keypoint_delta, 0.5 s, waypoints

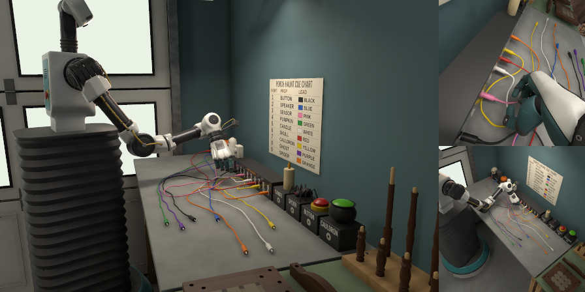R 37 373 1355, 20 96 20, 21 15 -97, 9, tips 17 30 106, 18 64 108, 6 43 74, -10 41 65, -22 40 59. Base. Camera 419, 0 19 98, 100 2 0

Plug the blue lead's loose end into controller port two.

R495499495501500503502502494t500499501i500500500m500500500r500499500l500499501 B500500500
